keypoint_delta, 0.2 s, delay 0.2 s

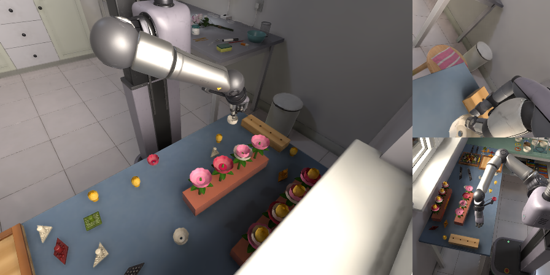R 132 454 586, 0 100 0, 58 0 81, 0, tips 13 32 104, 14 44 106, 6 37 60, -8 34 53. Base. Camera 549, 4 70 71, 100 -6 0

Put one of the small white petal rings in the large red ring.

R487468425495500505504500496t500503500i500497499m500500500r500500500
